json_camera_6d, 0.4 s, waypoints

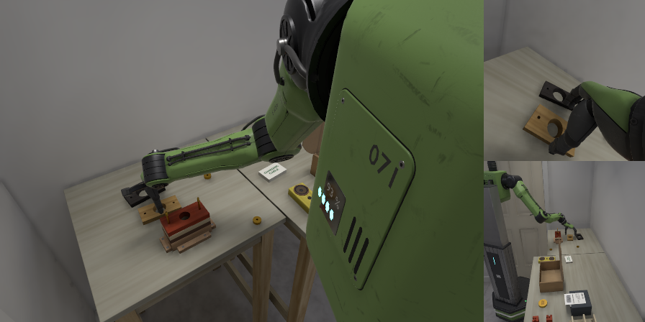R -257 112 882, 1 75 66, -47 -57 67, 79, tips 15 0 125, 21 94 126, 4 94 125, -12 94 122. Base. Camera 686, -2 -78 -62
{"arm": {"position": [-0.257, 0.112, 0.882], "rotation": [-0.880, 0.317, -0.352, -0.474, -0.575, 0.667], "gripper": 0.079, "thumb": [0.015, 0.000, 0.125], "index": [0.021, 0.094, 0.126], "middle": [0.004, 0.094, 0.125], "ring": [-0.012, 0.094, 0.122]}, "base": [0.000, 0.000, 0.000]}

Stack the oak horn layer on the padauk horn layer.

{"arm": {"position": [-0.257, 0.135, 0.899], "rotation": [-0.876, 0.310, -0.368, -0.481, -0.550, 0.683], "gripper": 0.068, "thumb": [0.015, 0.011, 0.125], "index": [0.021, 0.088, 0.126], "middle": [0.004, 0.090, 0.125], "ring": [-0.012, 0.091, 0.121]}, "base": [0.000, 0.000, 0.000]}
